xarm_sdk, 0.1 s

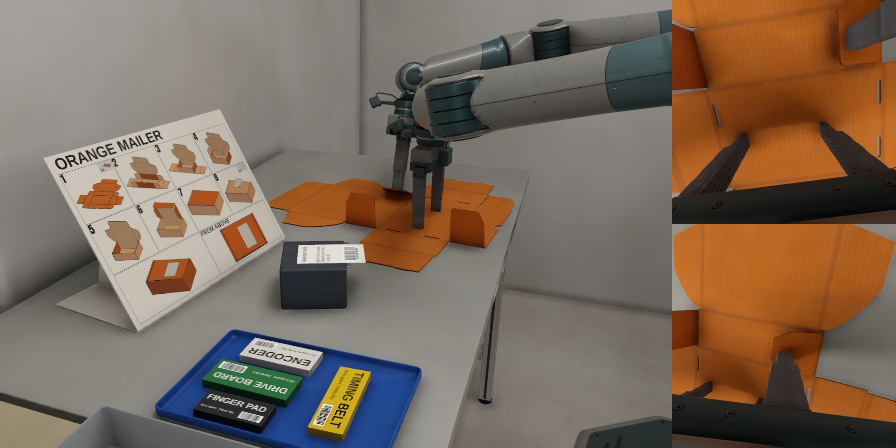R 769 -70 821, -2 27 -96, 7 -96 -27, 0. L 649 23 795, 0 0 -100, 6 -100 0, 109. Base. Camera 152 1242 1292, 48 -79 -37, -86 -52 -1
right.set_servo_cartesian([768.6, -69.7, 821.2, -164.3, 0.0, 3.9])
right.set_gripper_position(0)
left.set_servo_cartesian([649.3, 22.5, 794.8, -180.0, -0.1, 3.7])
left.set_gripper_position(725)
base.move(0.0, 0.0, 0.0)

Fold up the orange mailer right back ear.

right.set_servo_cartesian([769.2, -61.3, 801.3, -171.5, -0.2, 3.9])
right.set_gripper_position(2)
left.set_servo_cartesian([648.8, 23.0, 784.2, -179.7, 0.0, 3.7])
left.set_gripper_position(728)
